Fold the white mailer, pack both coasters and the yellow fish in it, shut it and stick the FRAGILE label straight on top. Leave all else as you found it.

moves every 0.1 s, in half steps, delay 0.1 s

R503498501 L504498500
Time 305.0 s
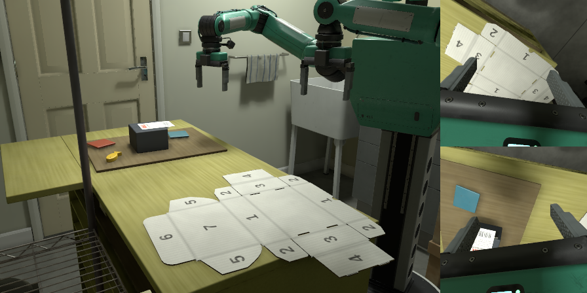C518 R493561600501600500577500436110e543500679 L569551506500600501577500436110e647509455

B503499495
R504498500 B510497482
B520494465
B529491451
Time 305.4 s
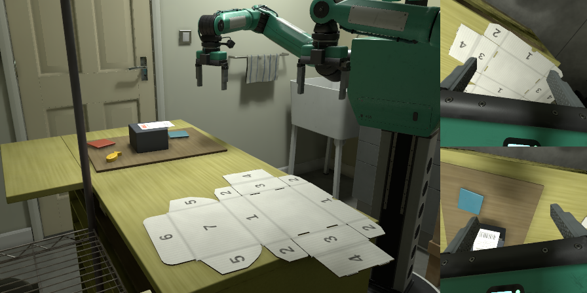C518 R492560604500600500574500433110e543500680 L565550507500600501575501433110e642509455

B536488440
B539487434
B539487433
B535488438
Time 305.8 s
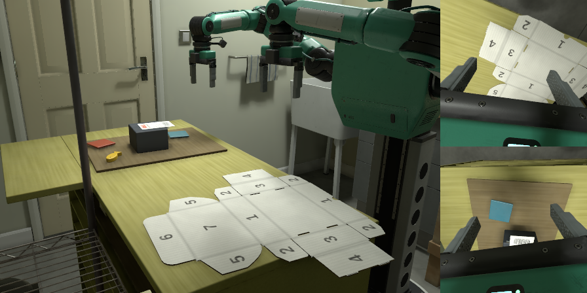C518 R483562627501600500561499421110e547501692 L537551518501600501561500421110e608509453

B530490447
B522493461
B512496478
hold
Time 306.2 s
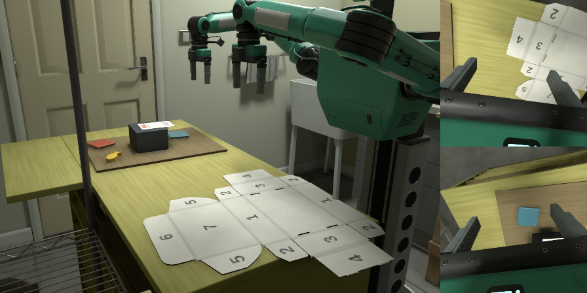C518 R480561646501600500550499413110e554500702 L519551531501600500550500413110e576509456

hold
hold
L500500500
hold
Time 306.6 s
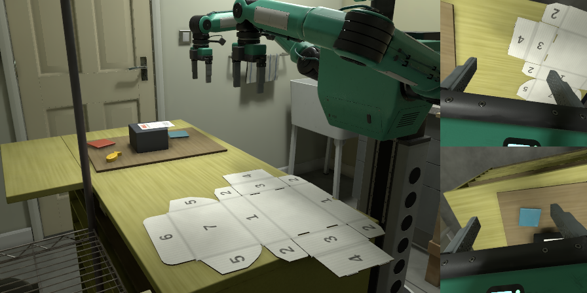C518 R481560646501600500549500413110e555500703 L520550531500600501549500413110e574509457

hold
hold
hold
hold
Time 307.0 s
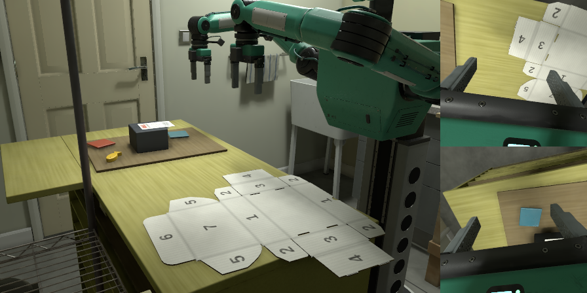C518 R480561646501600500549499413110e555500703 L519551532501600501549500413110e574509457

hold
hold
Re487536510
Re480568520
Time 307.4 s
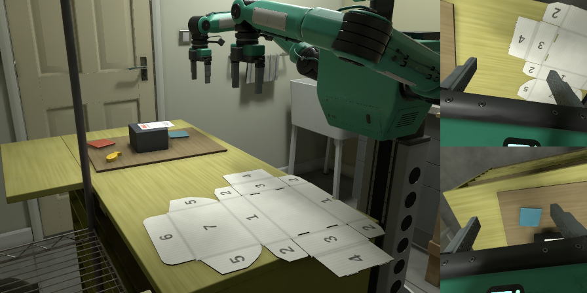C518 R480561646501600500549500413110e555500703 L519551531500600501549500413110e574509457

Re476580520
Re473578514
Re474574510
Re473568503
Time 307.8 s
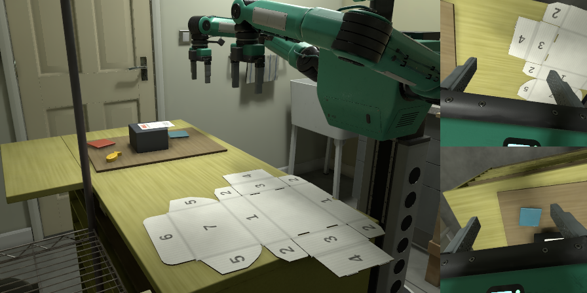C518 R480561647501600500549499413110e551515707 L519551532500600501549500413110e574509457

Re479560503
Re480554500
Re481544497
Re483536497
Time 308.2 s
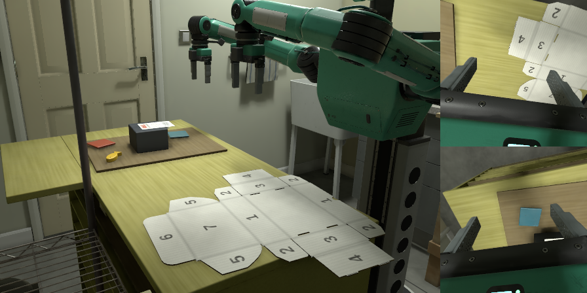C518 R481561646501600500549499413110e548527708 L519551531500600501549500413110e574509457

Re485530496
R504498498e488526497
Re488522497
hold
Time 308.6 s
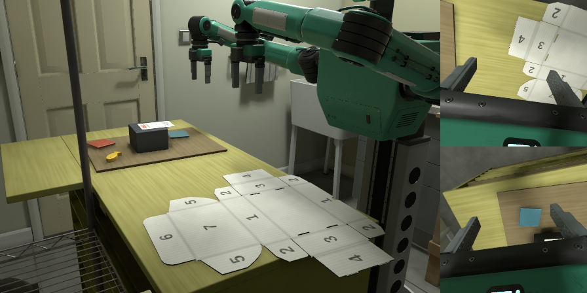C518 R481561646501600500549500413110e545533707 L519551531500600501549500413110e574509457

Re490516498
hold
Re489516496 Le497500503
hold
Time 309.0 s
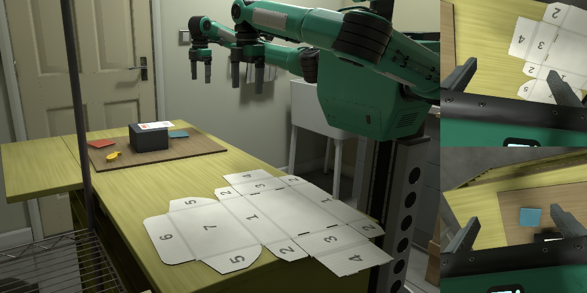C518 R481561647501600500549500413110e544536707 L519551531500600501549500413110e574510457

Re490510498
hold
Re492512497 Le495502504
hold
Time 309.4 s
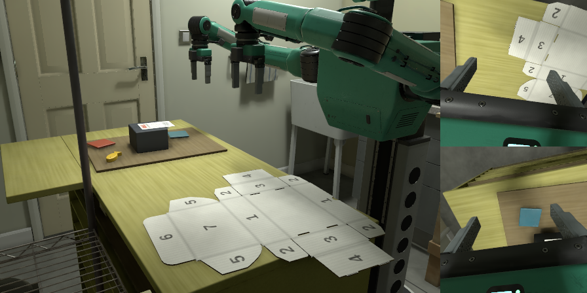C518 R481561647501600500549500413110e544538707 L519551531500600501549500413110e574509457

hold
Re494508496 Le495502504
hold
hold
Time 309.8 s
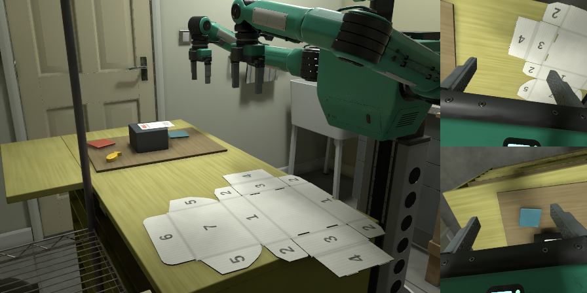C518 R481561647501600500549500413110e543539707 L519551531501600501549500413110e574509457

Re494508496 Le495502504
hold
hold
R504498498e494508496 Le497500503
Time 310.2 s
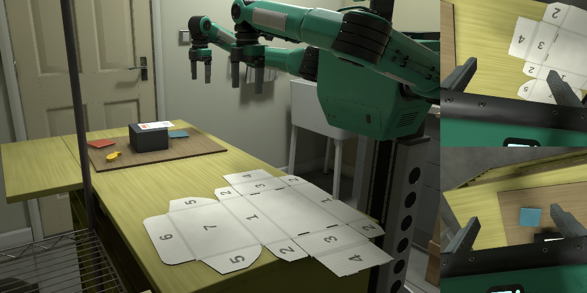C518 R481561647501600500549500413110e543541706 L519551532501600501549500413110e574510457

Re496508495
hold
hold
hold
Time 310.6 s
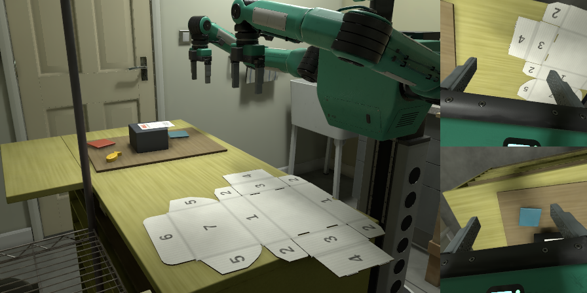C518 R481561646501600500549500413110e542542706 L519551531500600501549500413110e574509457

R517502475500502500460 L520506476500500500460
R531508447500502500460 L538516448500502500460
R547514413500502500460 L557524417500504500460
R558518395500502500460 L569530399500502500460
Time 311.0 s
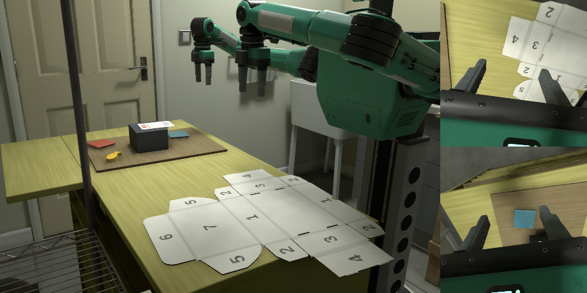C518 R484563639501600500548500413070e541541705 L524553525500600500549500413072e577511452

R562520389500502500460 L573532395500502500460e580528409
R562522389498502501460 L574532397500502500460e589526414
R561522392498502501500 L574532397500502500476e596530420
R561522392e439456448 L574534397499502498500e601536426
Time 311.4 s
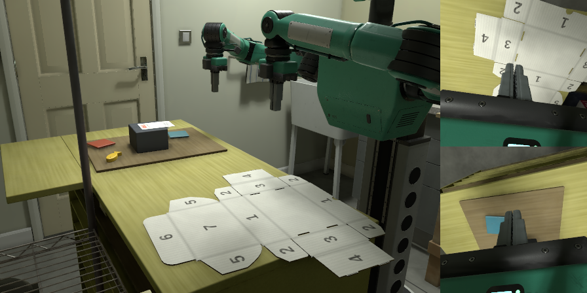C518 R497568616500600500547500412000e533536700 L539560502500600501547501412000e594517432

R562522389499502498500e435448437 L573534395499504498500e606536433
R561522387e429448425 L572534393e613536440
R563522386497502499500e428452412 L573532395500502500500e619534449
R562522389498504501500e426454399 L573532395e623536460
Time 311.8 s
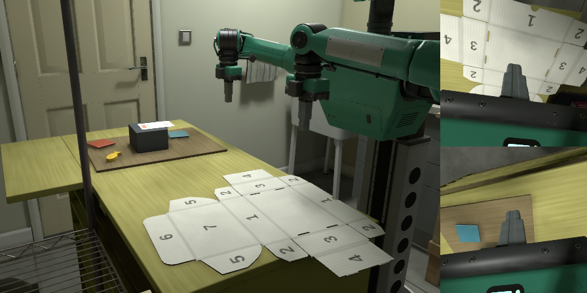C518 R509573593501600501546500411000e519526687 L554568480500600501545501411000e618524418

R562522389e429454385 L574532397498502501500e624534468
R562522389e432458373 L574534397497504499500e626532478
R562522389497502499500e441466364 L573534395e624530488
R561522387e449472358 L571534396500502500500e624528497
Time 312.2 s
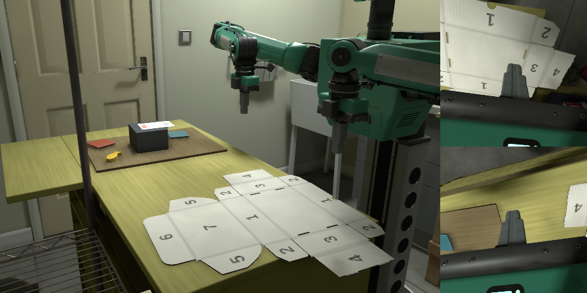C518 R522578570500600501544501410000e505516664 L569575458500600500543500410000e645531411

R560524390497502499500e460480353 L571540400500502500500
R560524390498502501500e471484348 L567552406
R560526390498502501500e481492346 L555574423499502498500
R556532391497502499500e491502353 L542592442
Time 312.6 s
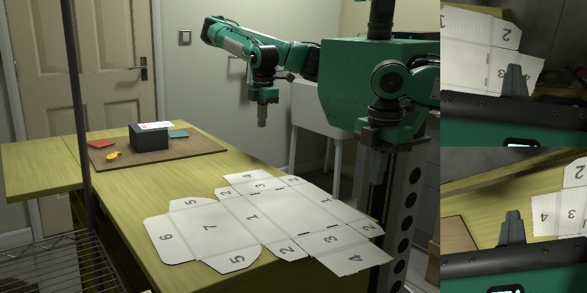C518 R535583547500600501543501410000e496511633 L584586437500600501542501409000e671537412

R550554405497504499500e498518365 L523584468498504501500
R540574423 L508562490
R525572454 L501532502
R510558482498502501500
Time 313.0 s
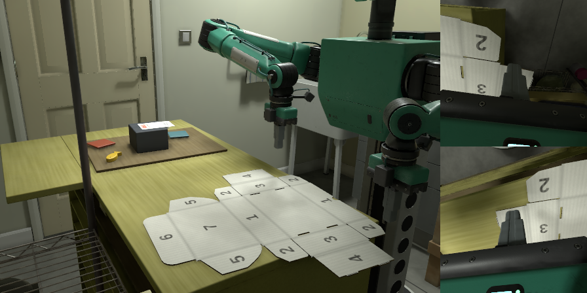C518 R545596528500600501541501409000e495514604 L588602430500600500540500408000e679541413

R503532497
R501510502
hold
hold
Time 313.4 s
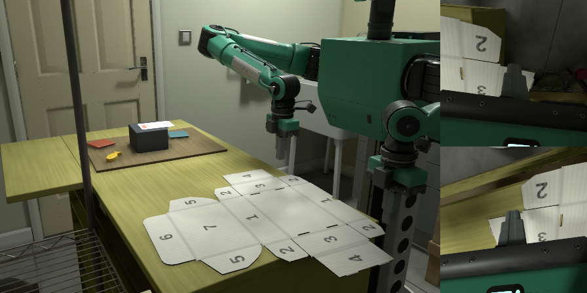C518 R546602527500600500540500408000e495519599 L588602430500600500540500408000e680541413

L501498502
hold
L502496504
R500496504
L500496504
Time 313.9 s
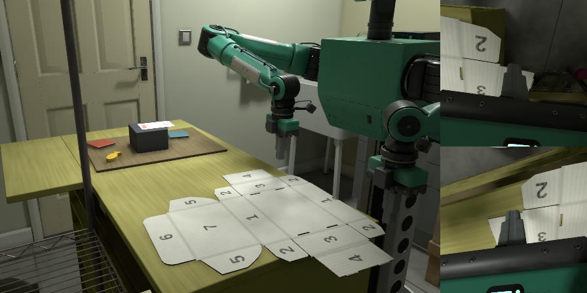C518 R546602527500600500540500408000e495519599 L588602430500600500540500409000e680541413

hold
hold
hold
R502512504 L501510506
R502524504 L500524509
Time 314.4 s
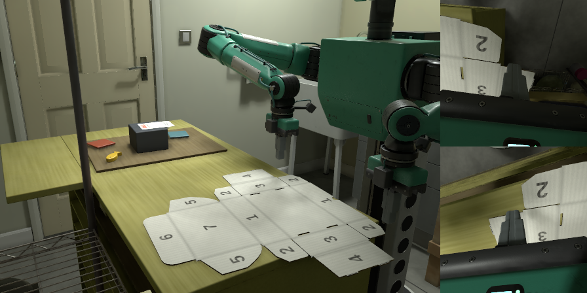C518 R546601527500600500540500408000e495519600 L588602431500600500540500409000e679541413

R502538504 L498538510
R499544503 L497544508
R499540503e497522493 L499540507500498500500
R501528502e498512495 L500528504
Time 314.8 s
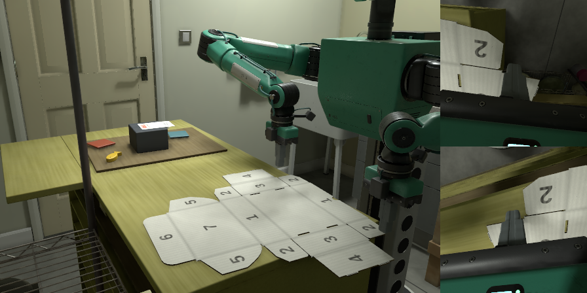C518 R546609527500600500540500408000e494523598 L587610432500600500540500408000e678543413

R503520503 L502518504
R502514504500498500500 L501514502
R499514503 L501514502
R499514503 L501514502
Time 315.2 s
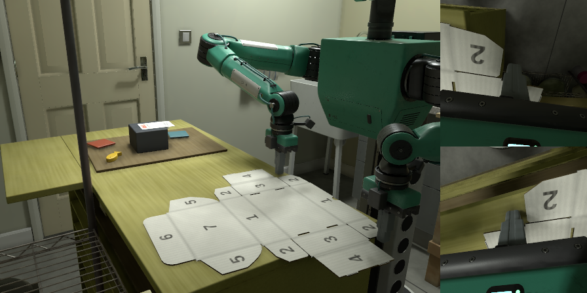C518 R546614527500600500541500409000e494526597 L587615432500600500541500409000e677544413

hold
hold
hold
R508502490 L496496515
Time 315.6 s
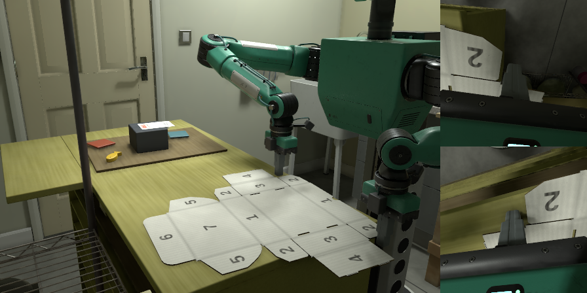C518 R546615527500600500541500409000e494527597 L588617432500600500541500409000e677545413

R513498479 L491492524
R512492482 L493488519
R502486495 L496486511
R490486511 L489488525
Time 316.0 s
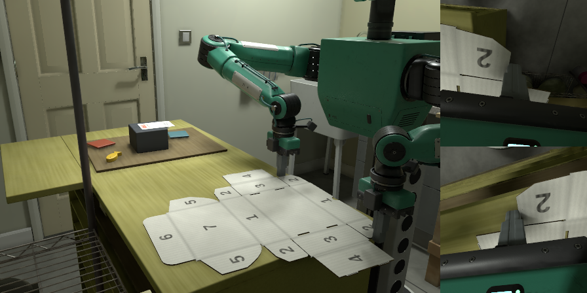C518 R547615524500600501541501409000e495527593 L586616435500600500541500409000e675545412

R475492527497498499500 L479492540500498500500
R455498542497496499500e488494562 L464496556500496500500
R442498552497494499500 L453498567503496501500e432504489
R439496556497494499500 L451500572503496501500e420504492
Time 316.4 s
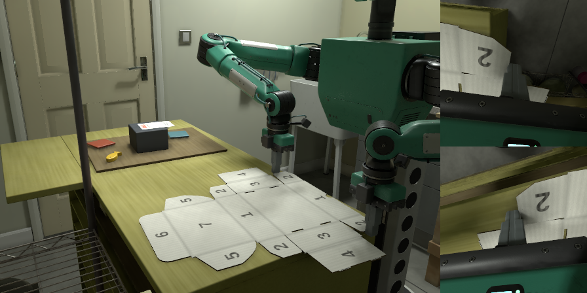C518 R542614529500600501542501409000e493525601 L582615440500600499543499410000e669545411

R439496556497494499500 L454498573501494502500e417504496
R439498556498494501500 L454498573501494502500
R439498556498494501500 L451498572503496501500
R439496556 L451498572503496501500
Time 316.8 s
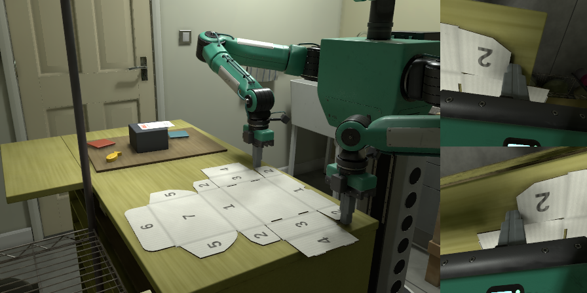C518 R528614541500600501546501411000e492525619 L573615454500600499547499411000e653546410

R441498555499496498500 L453498571501494502500
R454498545499494498500e508500562 L461498559
R468498532 L472500541503498501500
R481500522498498501500 L491502515
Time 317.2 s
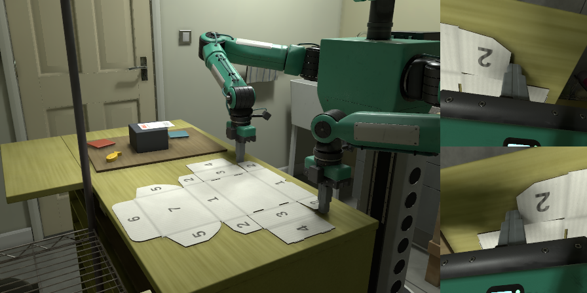C518 R516614552500600501549500413000e493525635 L563615467501600499549498413000e636548411

R490504518 L505506496
R496508515 L510506489
R496508511 L507506492
R498506505 L505506496
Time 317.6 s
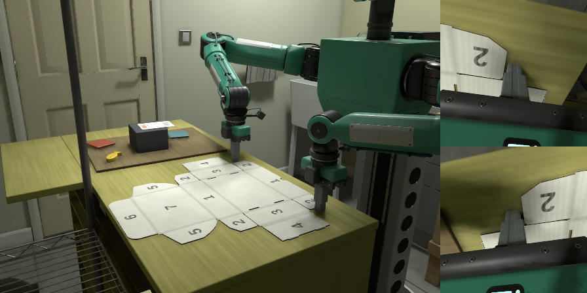C518 R513615556500600500550500413000e494526641 L562616468500600500550500413000e636549412

hold
hold
R507500490 L499502507
R512496482 L492498517
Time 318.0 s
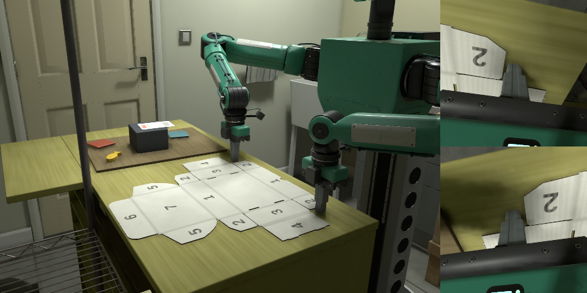C518 R512615556500600500550500413000e494527641 L563616468500600501550501413000e636549412

R512490482 L492492517
R506482493500502500500 L496484511
R508468494 L499468512
R511456491e503476492 L497456517
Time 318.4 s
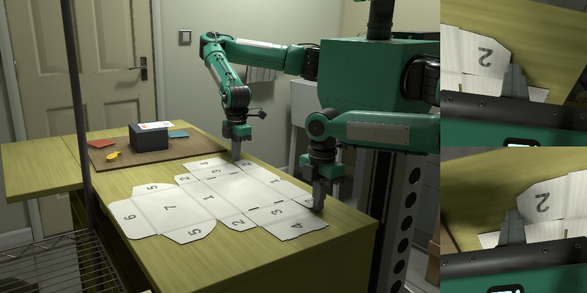C518 R513613554500600501549501413000e494526638 L561614469501600500550499413000e634549412

R514452483 L492452521501500502500
R513456479 L489458520
R502484499 L499486503
R491516519 L512516482
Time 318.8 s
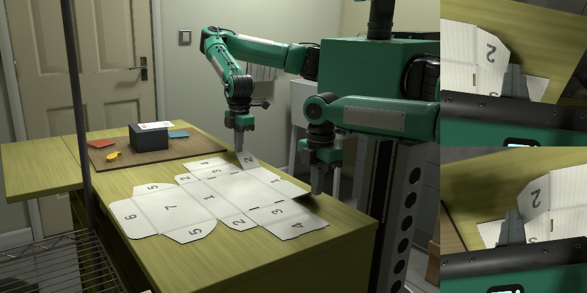C518 R515604551500600501549501413000e494521637 L560605472500600499550499413000e631545412

R492540526 L518540481
R500548520 L516548491e516512497
R504538509 L508538499e501512502
R504520498 L499518503e493510503
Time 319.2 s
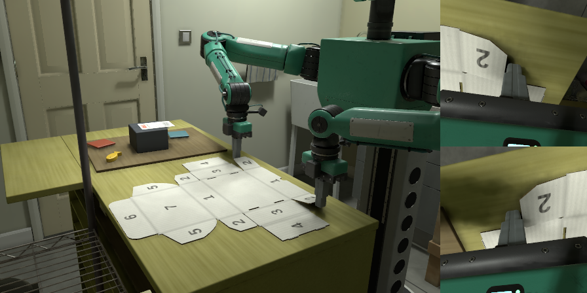C518 R514613555500600500549500413000e494525640 L563614469500600500550500413000e635548412

R506504493 L497504508e488506503
R507494492 L497494512e487498501
R508480490 L495478513
R509468487 L494466516
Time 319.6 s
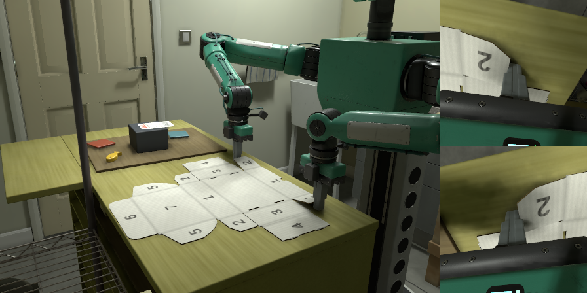C518 R515613554500600500549500413000e494526638 L562614470500600500550500413000e634548412

R513462481e500476485 L490462522
R515460476 L488464523
R521458469 L492478517
R524458461
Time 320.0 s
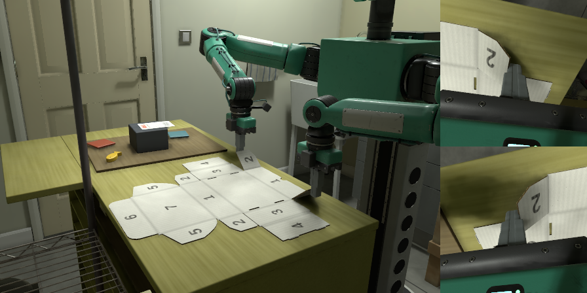C518 R517606550500600500549500413000e494522635 L560607474500600500550499413000e630546413

R531464451 L500496504
R535474445 L499492507
R533492446497500499500e497492435 L491478519
R529510452495500498500 L484468533
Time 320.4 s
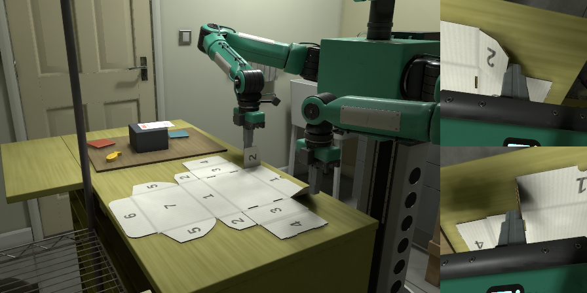C518 R523600539500600500549500413000e494518625 L559606475500600500550500413000e629545413

R526524460491500495500 L476468548
R522534466485500491500 L471476557
R515538474482500490500 L469490558501500502500
R510540484483500492500 L473508552503500503500
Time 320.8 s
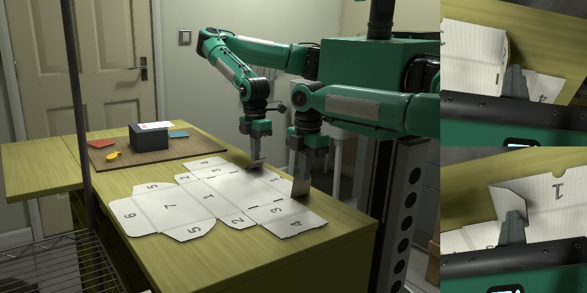C518 R528605530505600493549492413000e493521617 L554600485500600500550500413000e618543416

R509536491487498495500 L478524543509500505500
R506530495492498497500 L481534537515500509500
R504522498 L486542528518500510500
R502514499e499506494 L491544519516500510500
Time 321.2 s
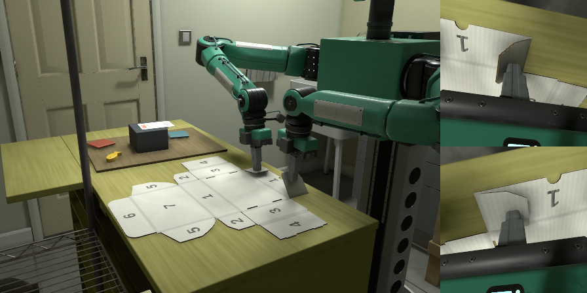C518 R529613528508599485549483414000e491529618 L549606493496600507550508414000e611547419

R503512501e500502491 L494540511510500508500
L498534505506500504500
L499526503
L500516500
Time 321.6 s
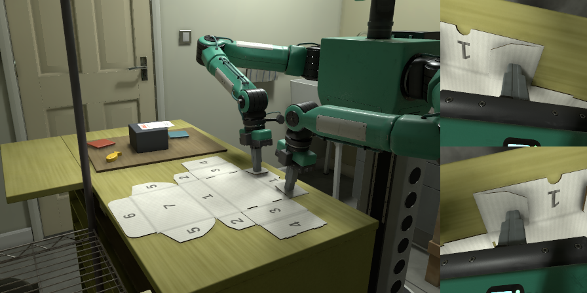C518 R529613528508599485549483414000e491528618 L548614496492599514549517415000e614554419

L500514500
hold
hold
R497486508503500501500 L506488493497500499500
R493458519505502502500 L510460484497500497500
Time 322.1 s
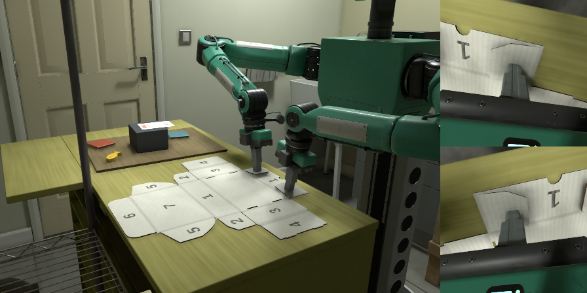C518 R529613528508599485549483414000e491528618 L548614496492599515549517415000e614554419

R483422532505502502500 L517422470495500498500e517446488
R474402545505500502500 L524400456495500498500e532438483
R451412557505500502500 L524410432495500498500
R430440558506500504500 L514438410494500496500
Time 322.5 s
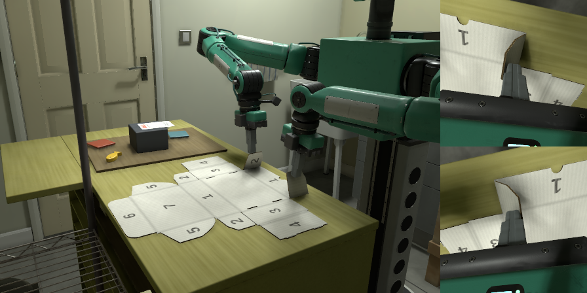C518 R524597535506599489549487414000e493521626 L551598487493599511550513414000e619545416

R406480534506500504500 L482478401494500496500
R389510506505500502500e501508513 L449506400494500496500
R382526492505500502500 L431526404496500495500e484504503
R382528487506500504500 L428528407495500498500
